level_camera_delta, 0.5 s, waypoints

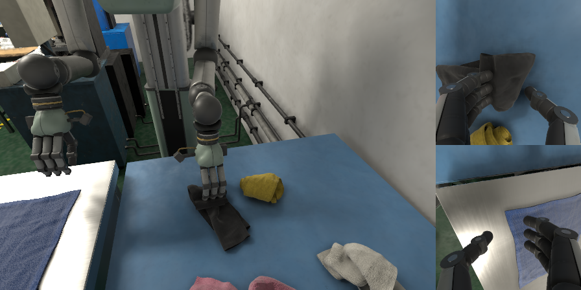R -411 397 429, 4 93 -37, 9 -37 -92, 50, tips 0 -35 145, 23 32 146, 0 33 147, -23 33 146. L -35 509 438, -1 95 -31, -31 29 91, 52, tips 0 36 145, 23 -33 147, 0 -34 147, -23 -34 147. Base. Camera 1378, -1 62 78, 100 2 0

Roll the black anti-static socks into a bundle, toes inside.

R500500500500500500501t500499500i500501500m500500500r500500500 L502501493493500500459t500478500i500522500m500523500r500523500 B500500500
